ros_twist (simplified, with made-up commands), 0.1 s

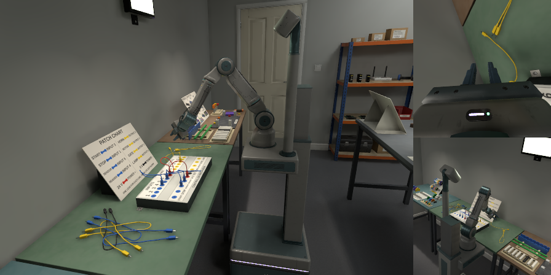R 613 75 142, 64 -42 -64, -59 28 -76, 27. Base. Camera 36 1477 639, 24 -92 -32, -97 -23 -5

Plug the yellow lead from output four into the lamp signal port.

twist: {linear: {x: 0.100, y: -0.141, z: -0.016}, angular: {x: -0.95, y: 0.54, z: 0.52}}
gripper: {position: 0.027}
cmd_vel: {linear: {x: 0.000, y: 0.000}, angular: {z: 0.00}}
